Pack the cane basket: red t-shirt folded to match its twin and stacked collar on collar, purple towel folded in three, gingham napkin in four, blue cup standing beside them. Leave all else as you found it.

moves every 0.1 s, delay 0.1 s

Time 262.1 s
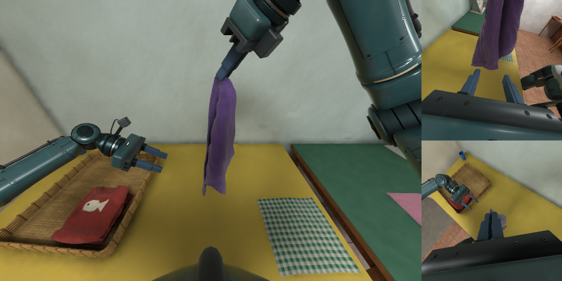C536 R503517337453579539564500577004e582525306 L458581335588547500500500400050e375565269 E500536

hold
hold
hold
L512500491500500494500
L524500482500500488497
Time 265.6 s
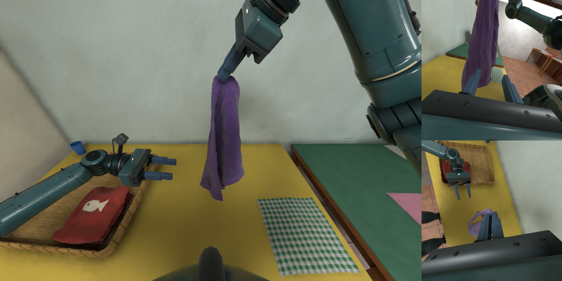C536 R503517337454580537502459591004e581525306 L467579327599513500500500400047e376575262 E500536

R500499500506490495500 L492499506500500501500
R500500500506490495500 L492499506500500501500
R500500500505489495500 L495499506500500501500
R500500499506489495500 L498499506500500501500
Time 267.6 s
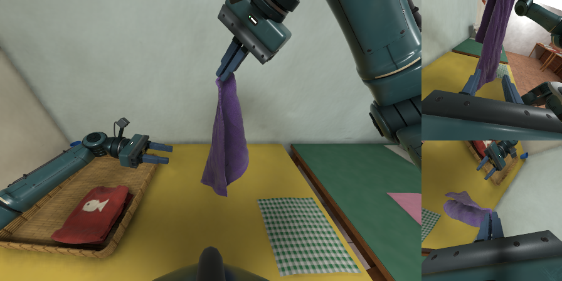C536 R503516337455581537428442539004e581523306 L463576340598520500501499400047e380573271 E500536

R500500500506490495500 L499498506
R500500500505490496500 L499498505500500501500
R500500500503493498500 L500500503
hold
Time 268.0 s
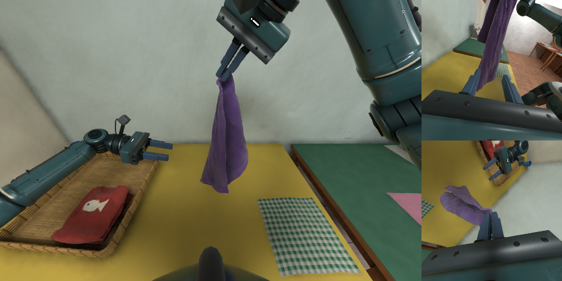C536 R503516337455581537420445523004e581523306 L462575342598521500500499400047e381572273 E500536

hold
hold
hold
hold
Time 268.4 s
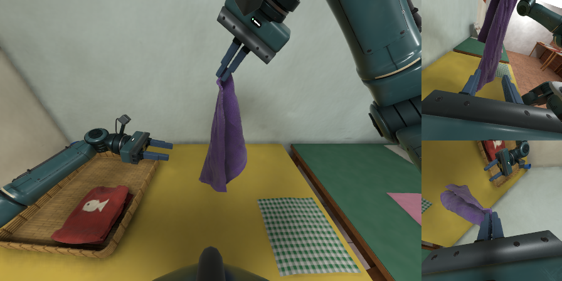C536 R503516337454581537420445522004e581524306 L462575342598521500500499400047e381572273 E500536

hold
hold
hold
hold
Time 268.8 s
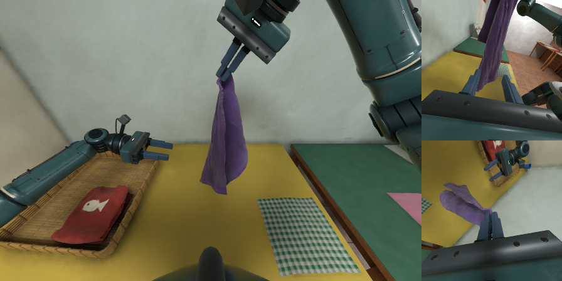C536 R503516337454581537420445523004e581523306 L462575342598521500500499400047e381572273 E500536

hold
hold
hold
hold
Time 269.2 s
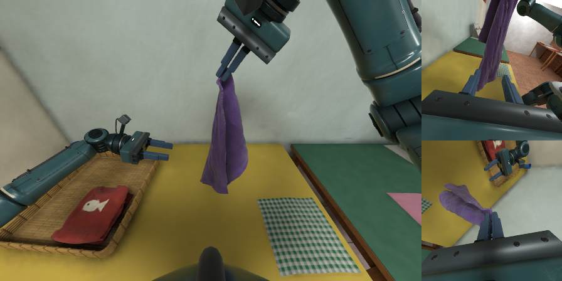C536 R503516337454581537420445523004e581523306 L462575342598521500500499400047e381572273 E500536

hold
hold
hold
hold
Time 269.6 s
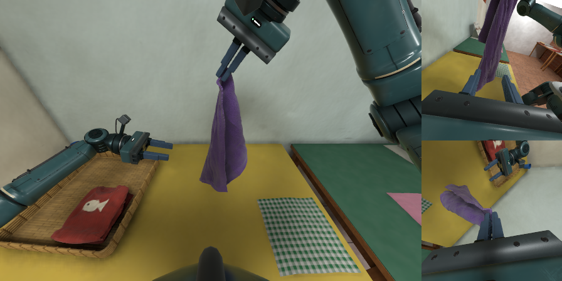C536 R503516337454581537420445523004e581523306 L462575342598521500500499400047e381572273 E500536

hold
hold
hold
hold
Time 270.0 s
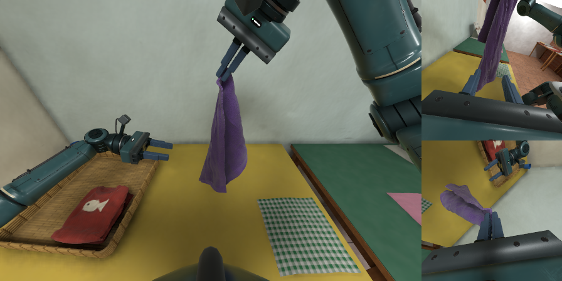C536 R503516337454581537420445523004e581523306 L462575342598521500500499400047e381572273 E500536

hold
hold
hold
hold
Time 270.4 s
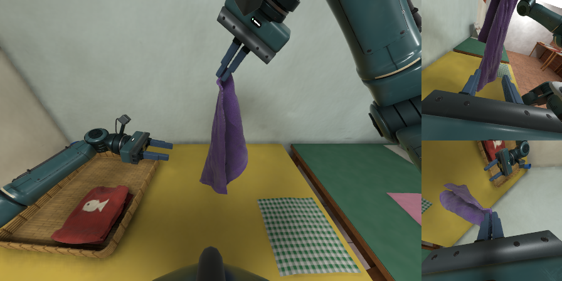C536 R503516337454581537420445523004e581523306 L462575342598521500500499400047e381572273 E500536

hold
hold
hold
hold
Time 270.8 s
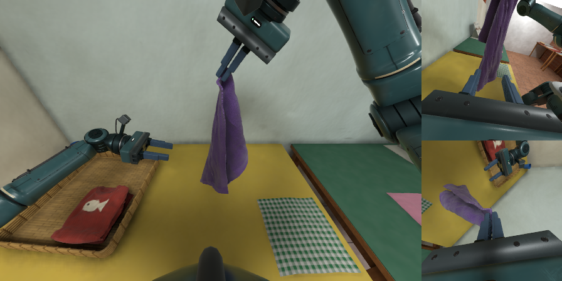C536 R503516337454581537420445523004e581523306 L462575342598521500500499400047e381572273 E500536

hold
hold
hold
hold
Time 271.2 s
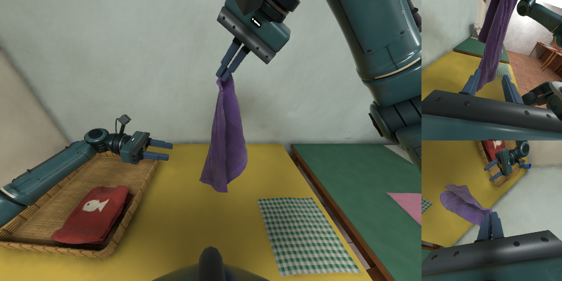C536 R503516337454581537420445523004e581523306 L462575342598521500500499400047e381572273 E500536

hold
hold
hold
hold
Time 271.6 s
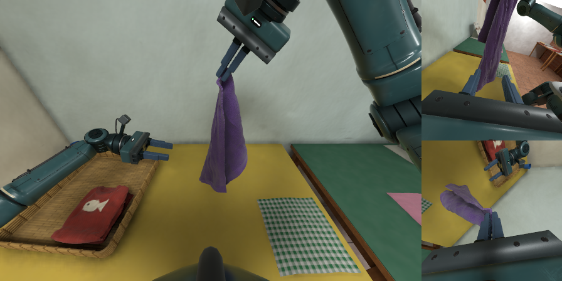C536 R503516337454581537420445523004e581523306 L462575342598521500500499400047e381572273 E500536

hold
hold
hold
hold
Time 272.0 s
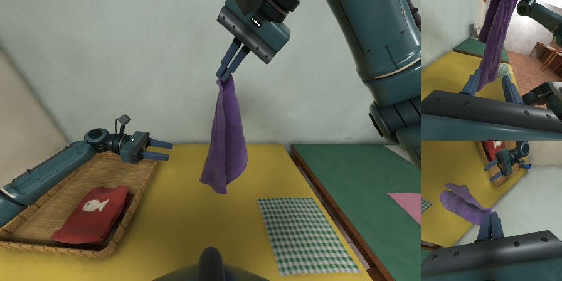C536 R503516337454581537420445523004e581523306 L462575342598521500500499400047e381572273 E500536

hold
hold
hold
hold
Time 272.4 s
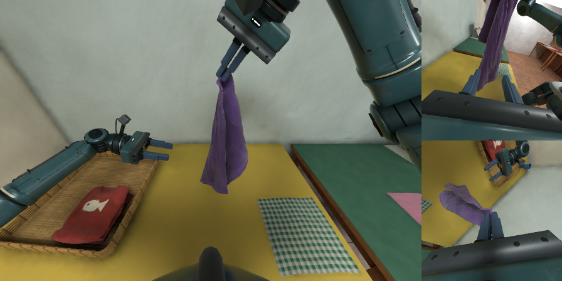C536 R503516337454581537420445523004e581523306 L462575342598521500500499400047e381572273 E500536

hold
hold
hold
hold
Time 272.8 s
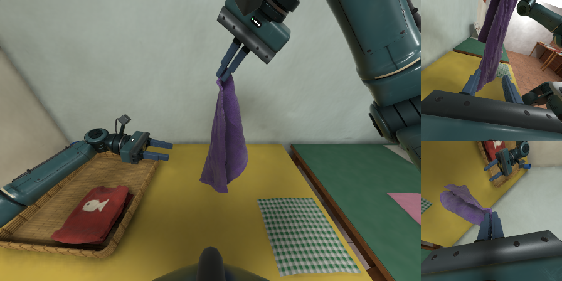C536 R503516337454581537420445523004e581523306 L462575342598521500500499400047e381572273 E500536

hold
R500500500503496497500
R500500500505492495500
R500500500506490495500
R500500500506490495500
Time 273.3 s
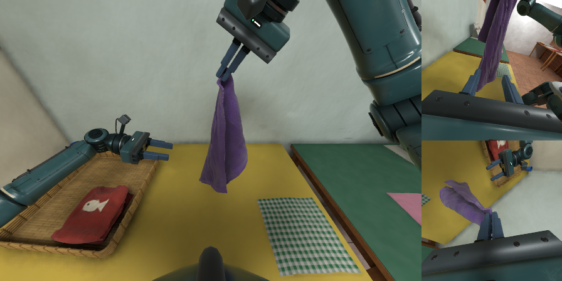C536 R503516337455581537416448514004e581523306 L462575342598521500500499400047e381572273 E500536

R500500500506490495500
R500500499506490495500
R500500499506490495500
R500499500506491495500
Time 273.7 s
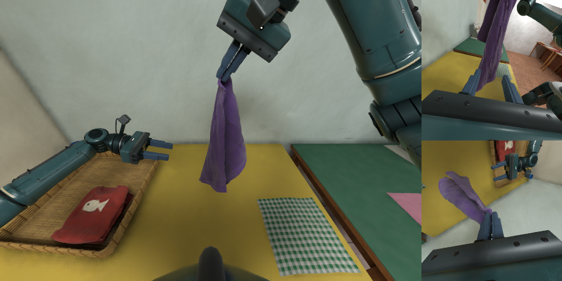C536 R503517337456581538412453497004e581523306 L462575342598521500500499400047e381572273 E500536

R500499500506491495500
R500500500506490495500
R500500500505490495500
R500500500505490495500
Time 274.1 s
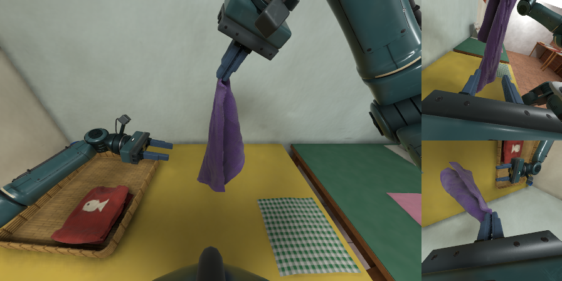C536 R503516337456581539410462479004e581523306 L462575342598521500500499400047e381572273 E500536

R500500500506490495500
R500500500506490495500
R500500500506491495500
R500500500506491495500
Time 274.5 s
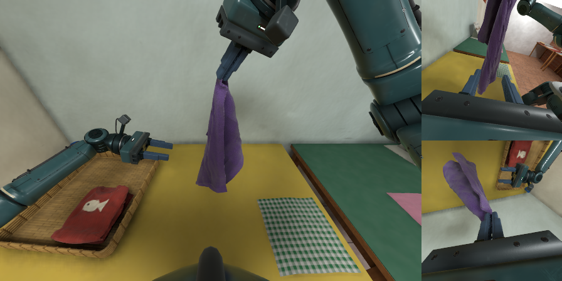C536 R503516337457581539412471463004e581523306 L462575342598521500500499400047e381572273 E500536

R500500500506490495500
R500500500506490495500
R500500500506490495500
R500500500505491495500
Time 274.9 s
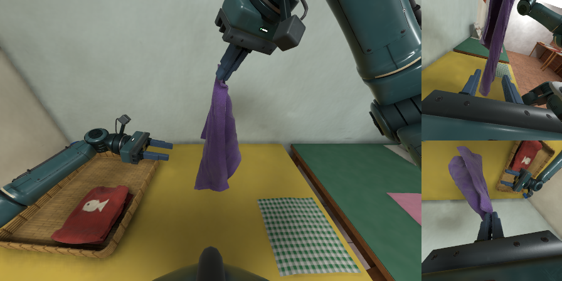C536 R503517337457581540416481449004e581523305 L462575342598521500500499400047e381572273 E500536

R500499500505491495500
R500499500506490495500
R500500500506490495500
R500500500506490495500
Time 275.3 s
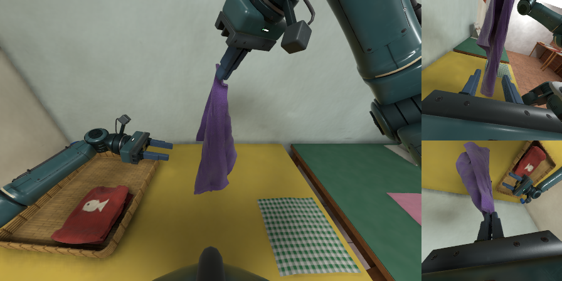C536 R503516337458581541423492436004e581522305 L462575342598521500500499400047e381572273 E500536

R500500500506490495500
R500500500506491495500
R500500500506491495500
R500500499505491495500
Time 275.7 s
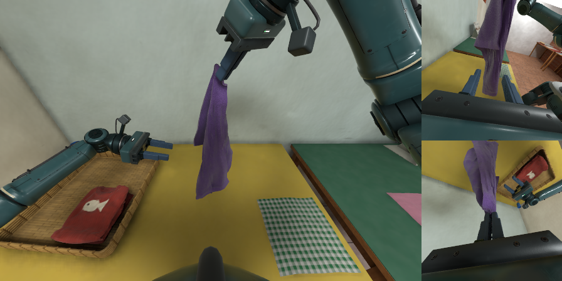C536 R503516337458580542433503426004e581522305 L462575342598521500500499400047e381572273 E500536

R500500499503494497500
hold
hold
hold
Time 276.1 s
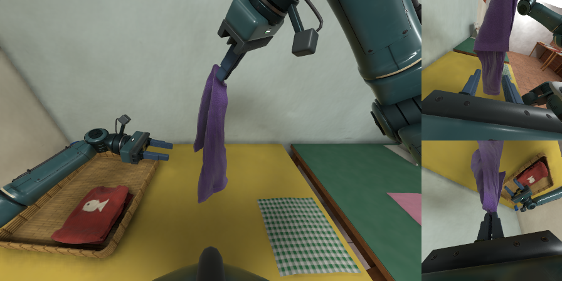C536 R503517337458580542437507423004e581522305 L462575342598521500500499400047e381572273 E500536

hold
hold
hold
hold
